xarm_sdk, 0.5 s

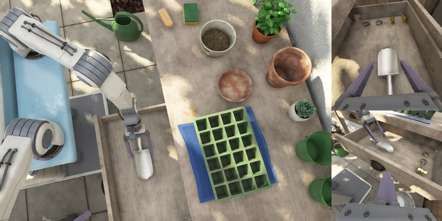R 318 -465 147, 68 36 -64, 47 -88 0, 0. L 567 -268 74, 0 -72 -69, -100 0 0, 80. Camera 660 -376 1232, 5 23 -97, 98 -21 0
right.set_servo_cartesian([318.0, -464.7, 147.1, -179.6, -50.0, 27.6])
right.set_gripper_position(0)
left.set_servo_cartesian([566.7, -268.0, 73.5, -179.9, -46.0, -89.8])
left.set_gripper_position(850)

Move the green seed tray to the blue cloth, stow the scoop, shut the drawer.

right.set_servo_cartesian([338.6, -464.4, 71.6, -179.6, -50.0, 27.6])
right.set_gripper_position(40)
left.set_servo_cartesian([566.8, -243.4, 192.9, -180.2, -45.9, -89.8])
